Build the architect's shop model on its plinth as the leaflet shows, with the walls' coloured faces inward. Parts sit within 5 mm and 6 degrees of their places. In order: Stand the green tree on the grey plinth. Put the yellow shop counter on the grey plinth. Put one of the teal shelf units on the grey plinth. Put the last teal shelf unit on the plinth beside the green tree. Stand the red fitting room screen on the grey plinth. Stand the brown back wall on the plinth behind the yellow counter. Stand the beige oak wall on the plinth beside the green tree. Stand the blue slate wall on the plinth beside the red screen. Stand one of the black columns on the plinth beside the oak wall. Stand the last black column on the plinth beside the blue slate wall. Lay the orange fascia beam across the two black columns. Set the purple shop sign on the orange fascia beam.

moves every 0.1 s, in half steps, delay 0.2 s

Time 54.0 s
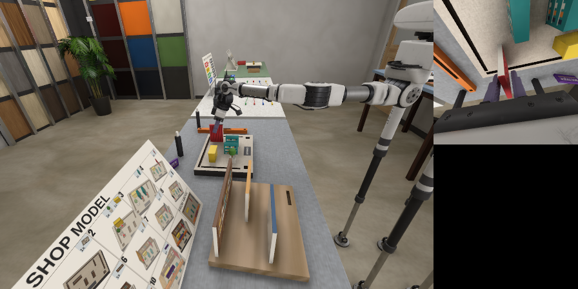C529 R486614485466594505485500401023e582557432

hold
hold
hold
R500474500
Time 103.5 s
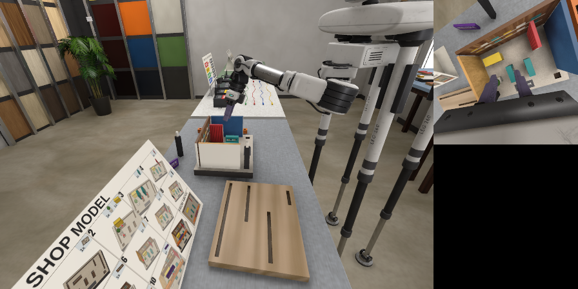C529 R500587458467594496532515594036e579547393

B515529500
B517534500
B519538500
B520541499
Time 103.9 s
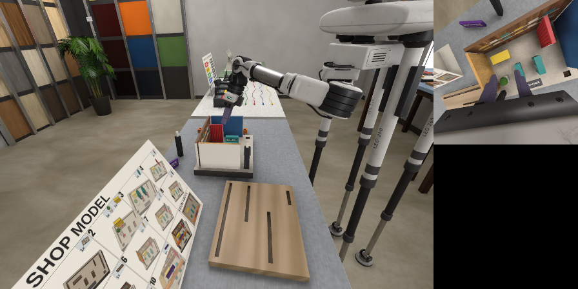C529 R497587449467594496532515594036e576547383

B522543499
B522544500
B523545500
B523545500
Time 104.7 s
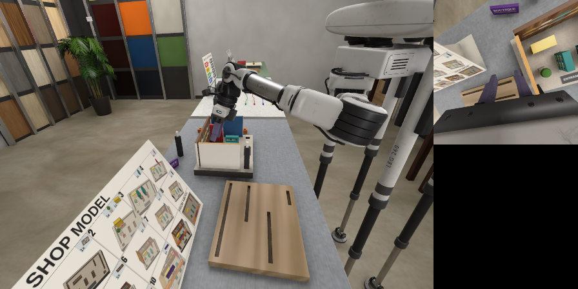C529 R486587412467594497532514594036e565547347

B515531500
B513526500
B510520500
B507513500
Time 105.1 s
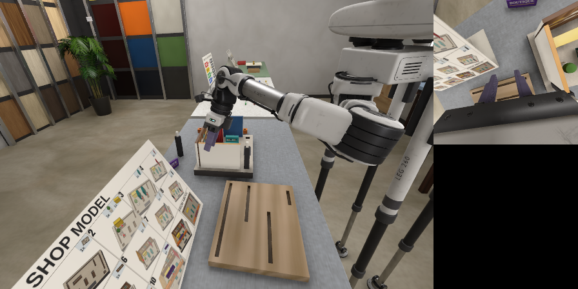C529 R482587396467594497532514594036e561547331

B503507500
hold
hold
hold
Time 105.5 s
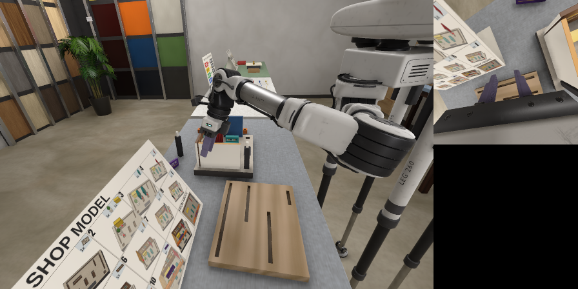C529 R480587389467595497532514594036e559547324

hold
R500500500
hold
hold
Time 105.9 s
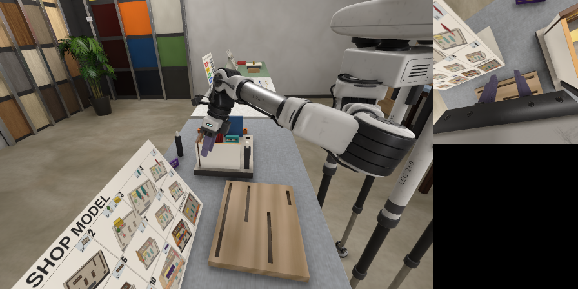C529 R480587390467594497532514594036e559547324

R490502522500502500516
R477504547503506499500
R461506578504510498500
R453506596506512499500
R448508607504516501500
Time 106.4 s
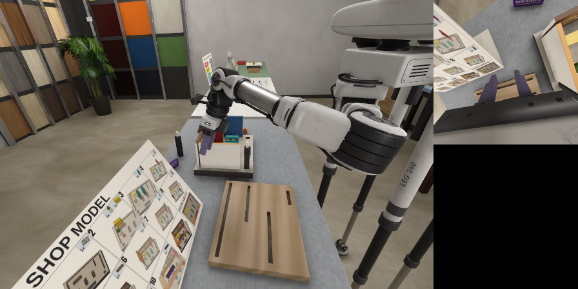C529 R478587394467595498534514593040e555547326

R449508608505518503500
R447508609505520503500
R447506609504520501500
R448506610504520501500
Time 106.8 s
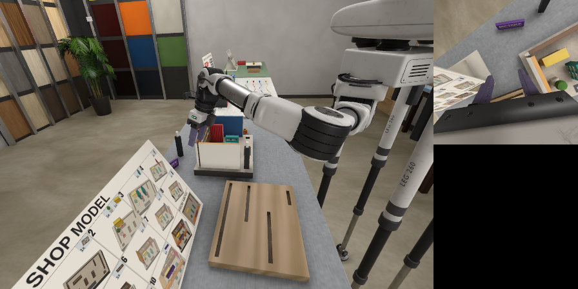C529 R468589414468595504543511590052e540547338

R449508608507520500500
R449512608510520500500
R449516608513520499500e450530582
R450524607512518501500e457536580
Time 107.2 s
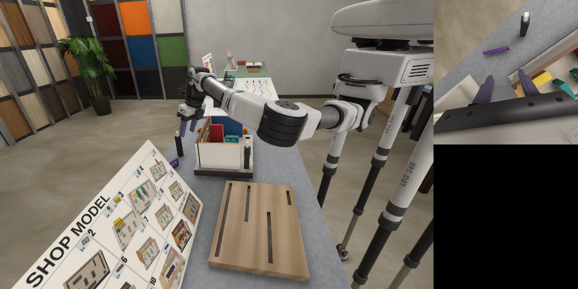C529 R458590436469594512555508583052e526548355

R454534597512514501500
R467540569507510500500
R480542540504508501500
R491528513
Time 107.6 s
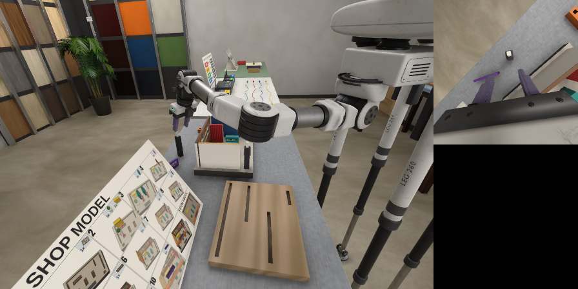C529 R448595458472593522565502576052e517554371

R498510503
hold
hold
hold
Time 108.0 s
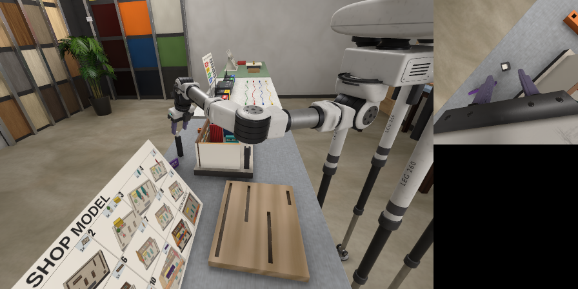C529 R445601463472593525568500574052e515558375

R493522507
R486544513502498501500
R480562518
R480564518500500500464
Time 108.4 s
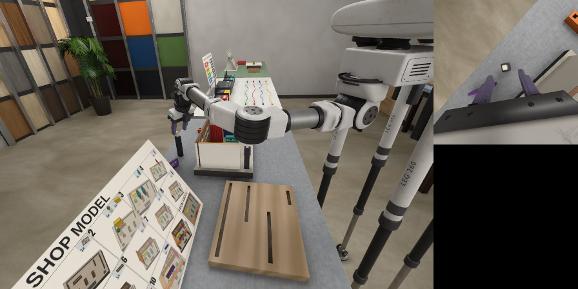C529 R444603464472593525568500574052e515558376

R484554516
R489538509
R494518505
hold
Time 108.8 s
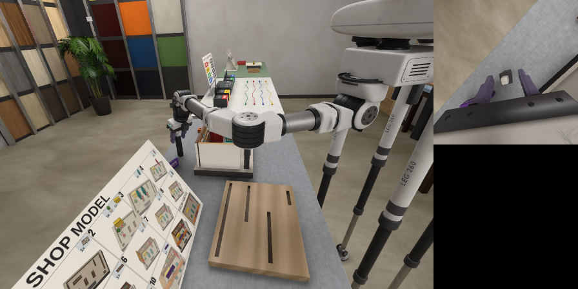C529 R441615467472593525567500574051e514564380

hold
hold
R500476500499498502500
R500450500500498500493
R502416501500496500504
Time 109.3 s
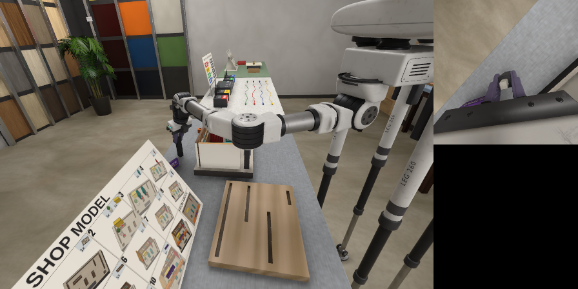C529 R440616467472593525567500574021e513566381

R501398498500494500500
R501384498500490500500
R503382499500490500500
R512384504500490500500
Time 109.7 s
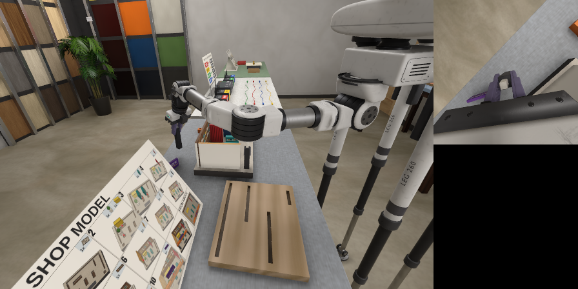C529 R440602467471592524565501576021e513558382

R527388507500488500500
R552406512500486500500
R578428517500486500500
R598458524500488500500e511474484
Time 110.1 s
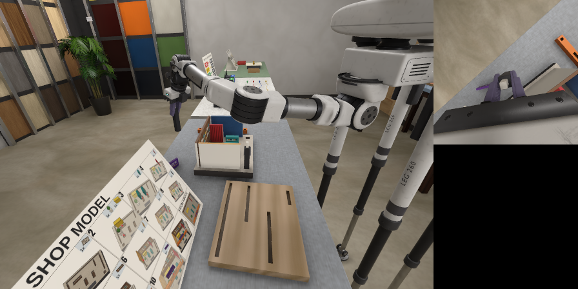C529 R443578468469592522559500581021e514545384

R608480526498488499500e510480485
R613496530498486499500
R616500529501486498500
R616502529501486498500
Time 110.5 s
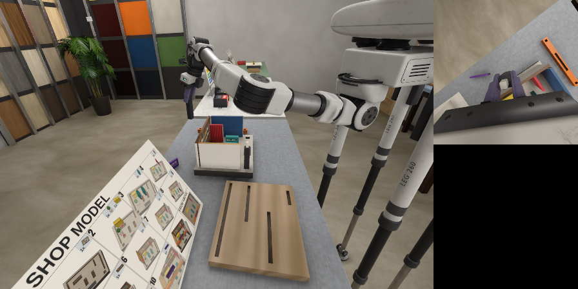C529 R461568472467592520552500586021e517538381

R614502528501486498500
R614502528498484499500
R614500528498484499500
R614500528500486500500e503476534
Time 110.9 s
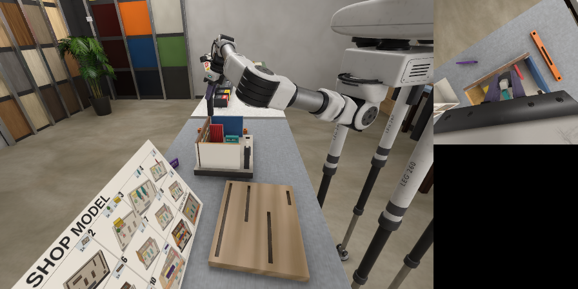C529 R484568478465592517543500590021e519533381

R614502528501486498500
R612506529501486498500e500480549
R609514529500488500500e488506562
R598540527500488500500e484520565
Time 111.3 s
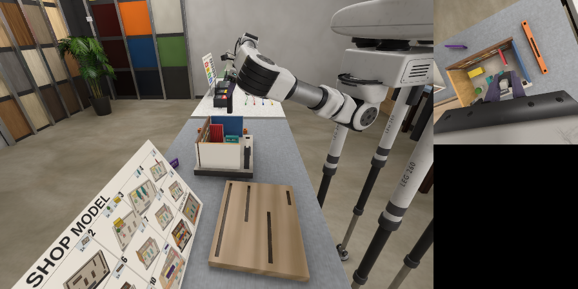C529 R508568484464592513533500594021e519527387

R581568524498488499500e487522561
R547592516499488497500e489524544
R519606511501490498500e487538530
R498614506501490498500e483548517
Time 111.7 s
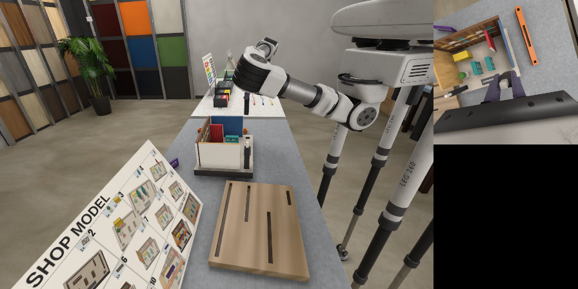C529 R528576490463592510524500597021e517529399

R491610503500492500500
R492588502500494500500
R494564501
R497534501
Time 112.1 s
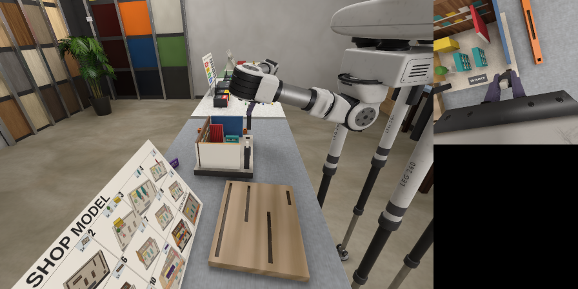C529 R529598492463593507517500598021e514537404

R500514500
hold
hold
hold
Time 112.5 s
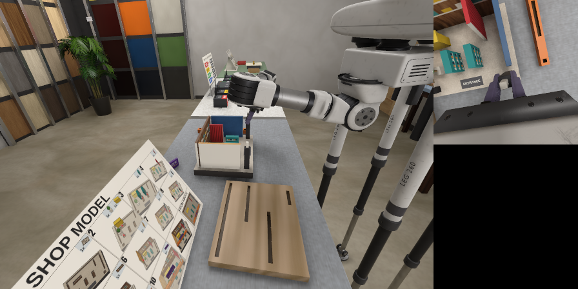C529 R528607492463593507516499599021e513541405

R499500502
R499502502501498498500
R499504502
R500506500
R500508500
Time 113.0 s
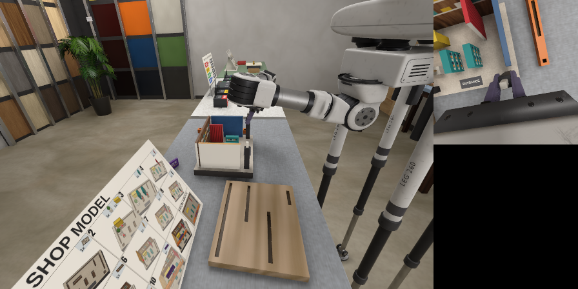C529 R528607492463593507516499599021e513542405

R502510501
R500510500498500499500
R500510500
R500512500
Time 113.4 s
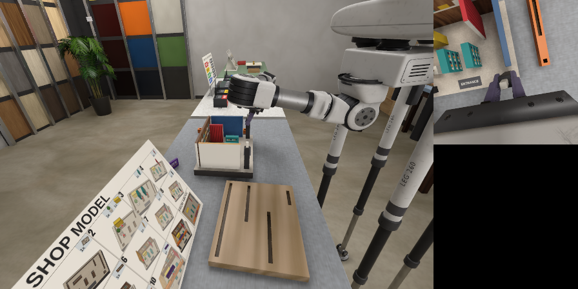C529 R528609492463593507516499599021e513543406

R500512500
R500510500
R500506500
hold
